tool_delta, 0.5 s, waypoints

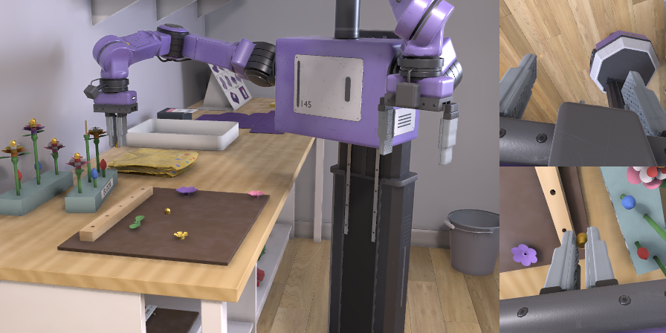R -325 322 1460, 0 100 -1, -97 0 24, 12. L 269 230 964, 0 100 0, -74 0 67, 94. Base. Camera 484, 0 26 97, 100 0 0

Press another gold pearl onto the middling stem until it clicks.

R402589465500499500495 L500500500500500500500 B500500500
